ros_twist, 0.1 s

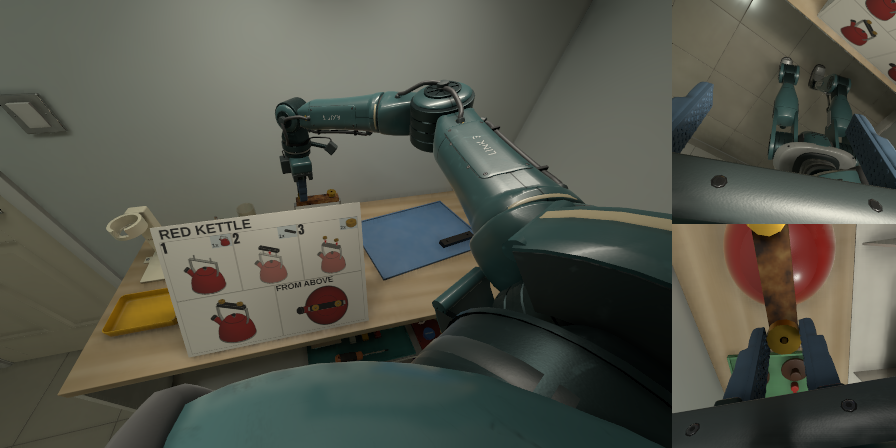R 582 -264 197, 0 1 -100, -96 30 0, 26. L 357 215 499, 0 0 -100, 0 -100 0, 110. Base. Head -34 43. Camera 98 -47 566, 60 -41 -68, -57 -82 0

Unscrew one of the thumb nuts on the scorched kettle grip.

right_twist: {linear: {x: 0.000, y: 0.000, z: 0.000}, angular: {x: -0.03, y: -0.03, z: 2.09}}
right_gripper: {position: 0.020}
left_twist: {linear: {x: 0.000, y: 0.000, z: 0.000}, angular: {x: 0.00, y: 0.00, z: 0.00}}
left_gripper: {position: 0.110}
cmd_vel: {linear: {x: 0.000, y: 0.000}, angular: {z: 0.00}}
head: {pan: 0.00, tilt: 0.00}
